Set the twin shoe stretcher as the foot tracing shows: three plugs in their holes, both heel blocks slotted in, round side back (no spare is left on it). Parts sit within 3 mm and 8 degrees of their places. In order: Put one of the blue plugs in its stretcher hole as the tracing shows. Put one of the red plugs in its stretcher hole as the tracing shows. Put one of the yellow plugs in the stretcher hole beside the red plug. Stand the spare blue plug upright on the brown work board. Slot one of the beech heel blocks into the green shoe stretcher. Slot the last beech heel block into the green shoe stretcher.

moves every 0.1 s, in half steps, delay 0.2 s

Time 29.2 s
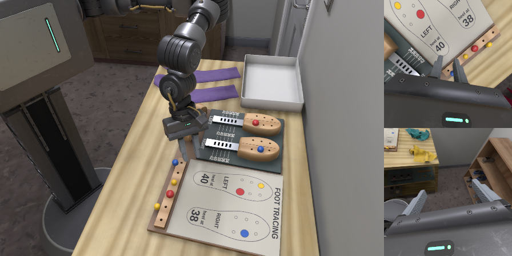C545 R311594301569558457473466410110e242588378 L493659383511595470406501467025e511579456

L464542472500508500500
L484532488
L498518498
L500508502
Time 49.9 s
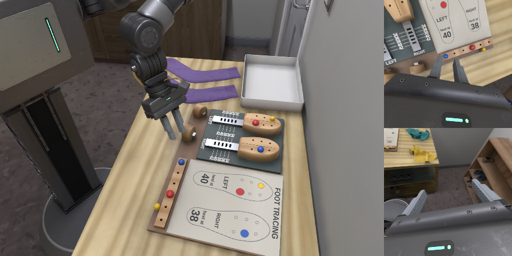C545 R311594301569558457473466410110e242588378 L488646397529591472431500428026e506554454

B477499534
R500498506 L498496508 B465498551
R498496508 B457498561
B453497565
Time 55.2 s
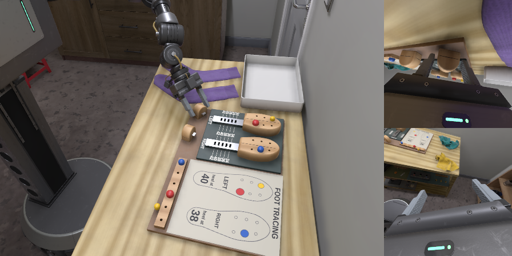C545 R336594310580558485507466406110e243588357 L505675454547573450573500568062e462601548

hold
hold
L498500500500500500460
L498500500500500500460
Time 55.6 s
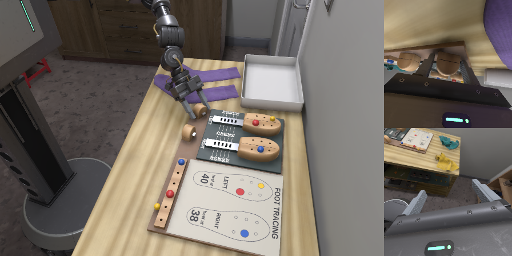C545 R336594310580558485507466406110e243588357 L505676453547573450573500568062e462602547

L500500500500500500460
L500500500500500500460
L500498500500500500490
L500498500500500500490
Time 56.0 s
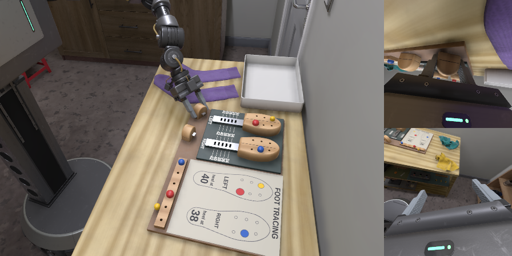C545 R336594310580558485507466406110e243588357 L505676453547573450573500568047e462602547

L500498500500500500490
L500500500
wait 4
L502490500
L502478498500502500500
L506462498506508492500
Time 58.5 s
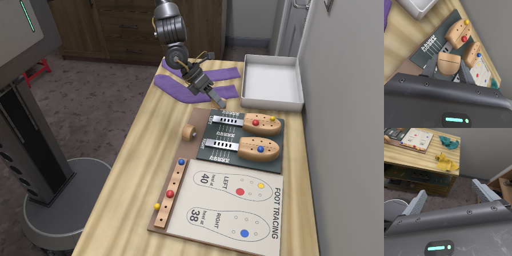C545 R336594310580558485507466406110e243588357 L523659444566571475514456411047e467573514

L518534488554542479500e495534460
L510534494534526486500e498534476
L504524498e498526494
L500514502e502518504
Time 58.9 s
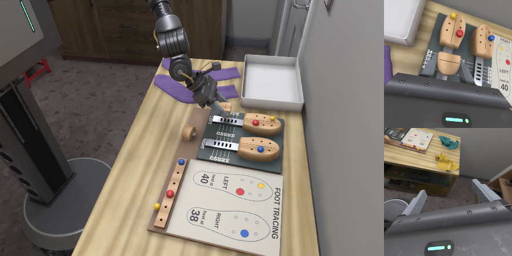C545 R336594310580558485507466406110e243588357 L528665441571568482477499403047e466580504

L500506502e502516510
L500502500
L500502500
hold
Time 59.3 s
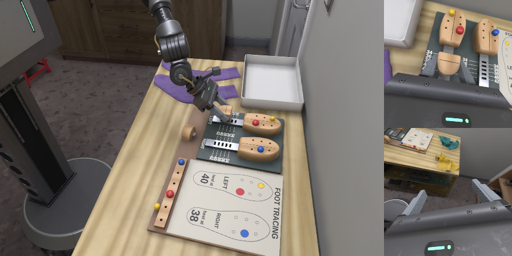C545 R336594310580558485507466406110e243588357 L528667441571568482476500403047e466583504

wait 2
L498502502
L498506500
L496510500
L498512500
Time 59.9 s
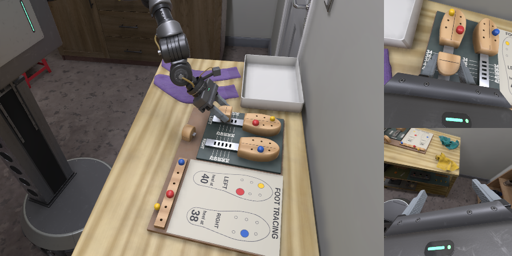C545 R336594310580558485507466406110e243588357 L528667441571568482476500403047e466584505

L498512502
L500512502
L500512500
L500514500
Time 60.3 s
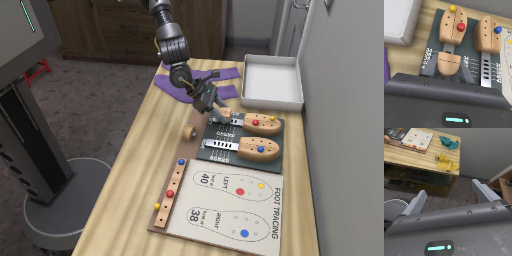C545 R336594310580558485507466406110e243588357 L528669441571568482476500403047e466585504

L500510500
L500506500
hold
hold
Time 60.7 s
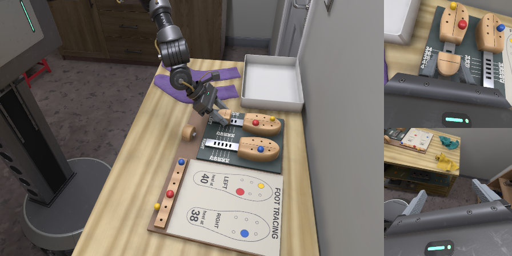C545 R336594310580558485507466406110e243588357 L528671441571568482476500403047e466587504

L500502500500500500513
L500498500
hold
hold
hold
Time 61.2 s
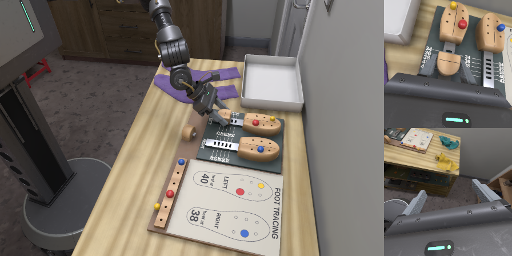C545 R336594310580558485507466406110e243588357 L528671441571568482476500403060e466586504

hold
hold
L500490500
L500476500500498500500
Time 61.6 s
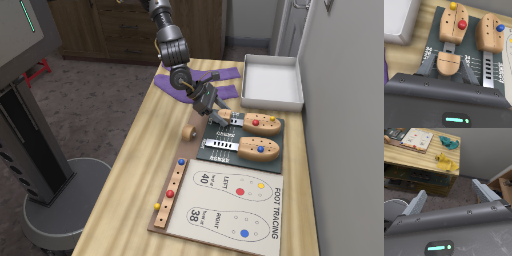C545 R336594310580558485507466406110e243588357 L528671441571568482476500403060e466586504

L498456500494494502500
L494444500484486506503
L486444496464468512500
L478454492444450517500
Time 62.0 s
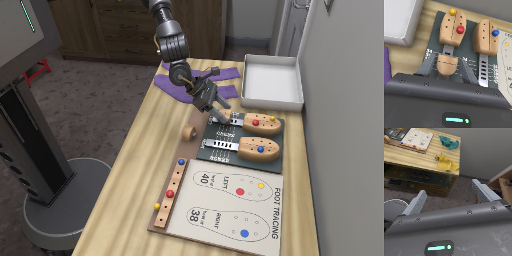C545 R336594310580558485507466406110e243588357 L527664441571568482480495402063e467582506

L470468490434438523500e506514524
L464476488430436523500e502518520
L460484487432436523500e502530518
L456490485432434525500e502540514
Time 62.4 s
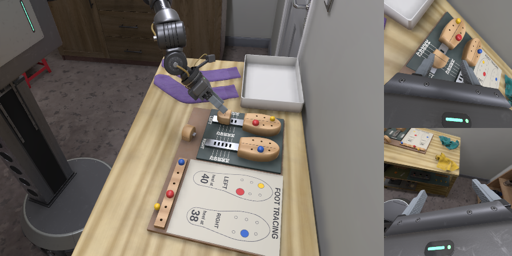C545 R336594310580558485507466406110e243588357 L523657440569569480514461409063e467583511

L456492485432434527500e498540508
L456496485432434527500e498540506
L456496485432434525500e496544504
L456500485434434527500e494544498
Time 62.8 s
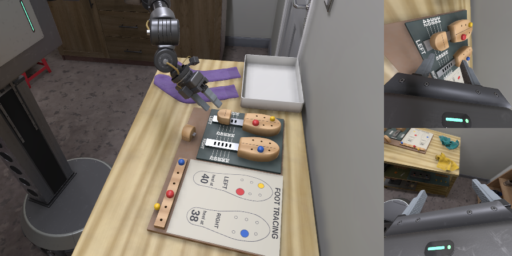C545 R336594310580558485507466406110e243588357 L513654436567571477559431458063e467591514

L454502483434432527500e492546490
L456502483434432529500e490544488
L454506483434432529500e494526488
L456506485436432529500e500496484
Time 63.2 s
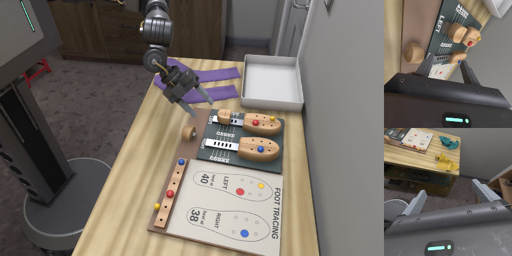C545 R336594310580558485507466406110e243588357 L505654433565571475575435512063e466598513

L456510485436432529500e502474480
L456514485436434531500e500478484
L460524487442438531500e496506488
L466530490450446527500
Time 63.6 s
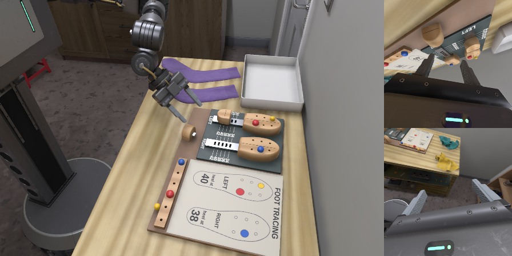C545 R336594310580558485507466406110e243588357 L497656430564572472566468568063e465599510

L476532494468464518500
L488526496
L498516498
L500508500500500500500
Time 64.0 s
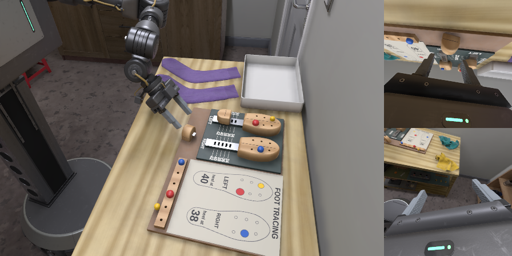C545 R336594310580558485507466406110e243588357 L491662428562573471542500591063e464604508

L500502500
hold
hold
L504510500500502500500
L510522498
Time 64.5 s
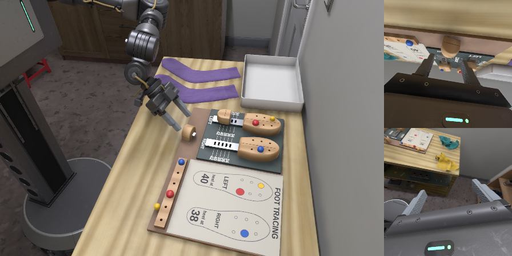C545 R336594310580558485507466406110e243588357 L491663428562573471542500591063e464605508

L516540496500504500500
L518550492
L516550494
L512538494
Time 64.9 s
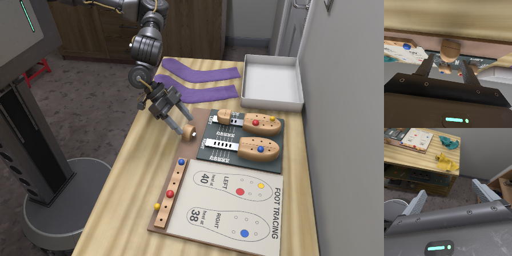C545 R336594310580558485507466406110e243588357 L493670427561573470544500590063e463609510

L508526496e500504502
L504516498
hold
L500502500
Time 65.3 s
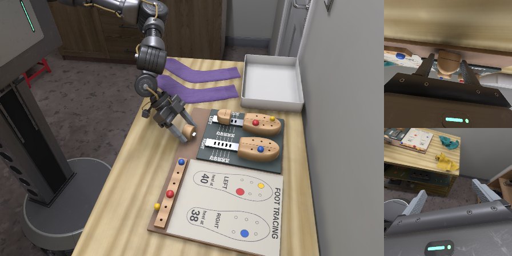C545 R336594310580558485507466406110e243588357 L495676426561573470544500590063e463611510

hold
L500500500500500500460
L500500500500500500460
L500500500500500500460
L500500500500500500460
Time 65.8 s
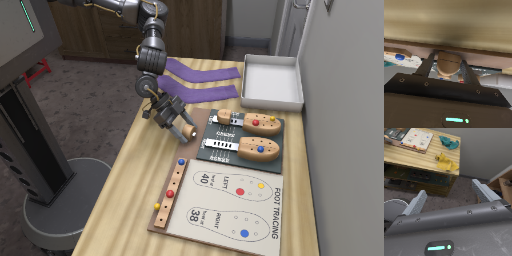C545 R336594310580558485507466406110e243588357 L495676426561573469544500590060e463611510

L500500500500500500490
L500500500500500500490
L500500500500500500490
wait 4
L502492500
L504480500502502500500
L506462498508508496500
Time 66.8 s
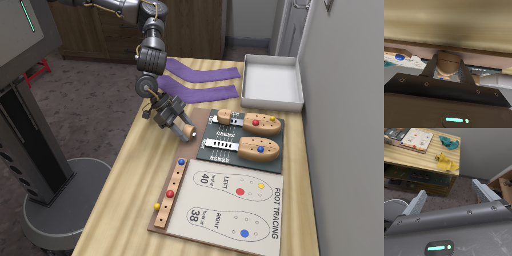C545 R336594310580558485507466406110e243588357 L495676426561573470544500590047e463611510

L508450496518520490500
L512450492534538480500
L516456492550556473500e508430470
L520464490562566469500
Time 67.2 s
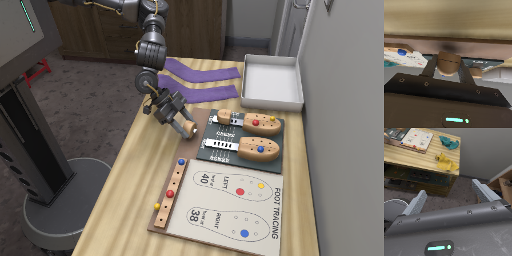C545 R336594310580558485507466406110e243588357 L497670426561573470550494587047e464607509

L522466490564566469500
L526474486564566471500
L530476484566566469500
L532482482566568471500e493440456
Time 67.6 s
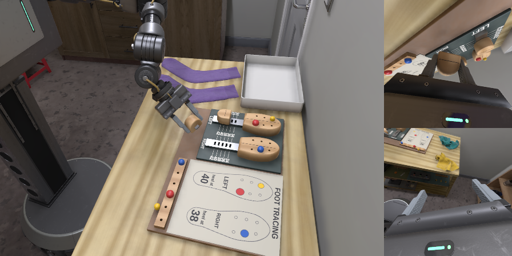C545 R336594310580558485507466406110e243588357 L500662424563572472574455551047e465594503

L534486482566566471500
L536490482566566471500
L534496482566566473500
L536498480568566473500
